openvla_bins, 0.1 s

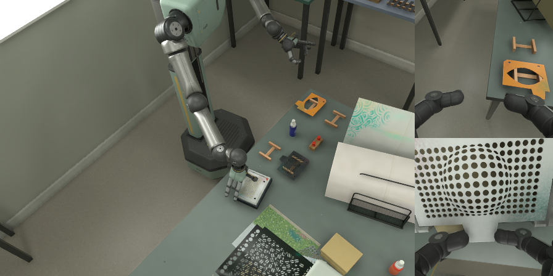R 157 212 1674, 11 55 83, -50 75 -43, 27, tips 0 -26 130, 23 91 138, 0 19 130, -23 91 138. L 526 -435 1891, 73 68 7, -61 69 -38, 43, tips 0 31 129, 23 -102 129, 0 -30 131, -23 -102 129. Base. Camera 2293, -15 -59 -80

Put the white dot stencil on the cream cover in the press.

128 128 128 128 128 128 52 128 126 129 128 128 128 128 129 128 128 128 128 128 128 128 128 128 128 88 128 128 128 128 128 128 128 128 128 128 128 128 128 128 128
